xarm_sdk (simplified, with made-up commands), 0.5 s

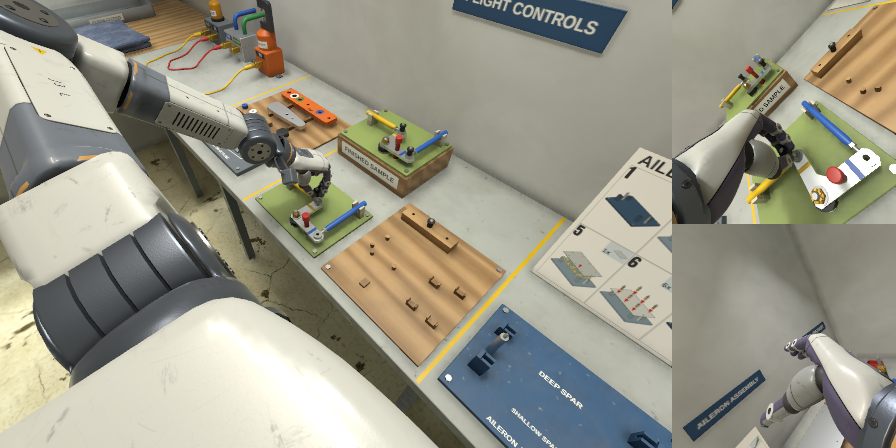R 478 -427 529, 94 20 -26, 29 -89 36, 96, tips 15 -12 123, 21 106 124, 4 106 125, -13 107 122, -28 104 102. L 427 508 66, 7 2 -100, -98 17 -6, 3, tips 15 -38 124, 24 -54 125, 5 -57 125, -10 -43 56, -22 -42 51. Base. Head 49 50. Camera 100 58 605, 42 49 -77, 76 -65 0
right.set_servo_cartesian([478.0, -426.9, 529.2, 126.4, -63.8, 68.7])
right.set_gripper_position(850)
right.move_thumb(14.9, -12.0, 123.1)
right.move_index(21.1, 105.6, 124.2)
right.move_middle(3.9, 106.3, 125.3)
right.move_ring(-12.6, 106.7, 121.6)
right.move_little(-28.1, 104.4, 102.2)
left.set_servo_cartesian([426.8, 507.7, 65.8, -176.3, 1.8, -99.7])
left.set_gripper_position(28)
left.move_thumb(14.9, -37.6, 123.8)
left.move_index(24.1, -54.4, 125.0)
left.move_middle(5.2, -57.1, 124.8)
left.move_ring(-10.4, -42.9, 55.6)
left.move_little(-22.1, -42.2, 50.9)
base.move(0.0, 0.0, 0.0)
head.move(49.1, 50.1)

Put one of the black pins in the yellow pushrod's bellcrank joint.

right.set_servo_cartesian([478.0, -426.8, 529.2, 126.4, -63.8, 68.7])
left.set_servo_cartesian([426.3, 507.7, 51.4, -176.3, 1.8, -99.7])
left.set_gripper_position(0)
left.move_thumb(15.9, -54.9, 116.9)
left.move_index(21.9, -44.9, 121.7)
left.move_middle(5.2, -46.5, 119.3)
left.move_ring(-10.7, -43.2, 55.2)
left.move_little(-21.5, -41.8, 51.3)
head.move(49.0, 50.1)
